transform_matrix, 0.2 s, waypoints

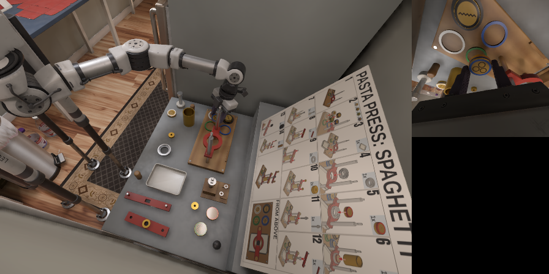R 774 289 95, -16 -18 -97, 76 -65 -1, 45. Camera 834 -251 753, -10 54 -84, 96 27 6
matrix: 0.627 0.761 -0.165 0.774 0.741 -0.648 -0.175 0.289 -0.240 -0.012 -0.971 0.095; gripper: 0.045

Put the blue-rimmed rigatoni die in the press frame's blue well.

matrix: 0.654 0.738 -0.165 0.825 0.721 -0.675 -0.160 0.285 -0.229 -0.014 -0.973 0.069; gripper: 0.030
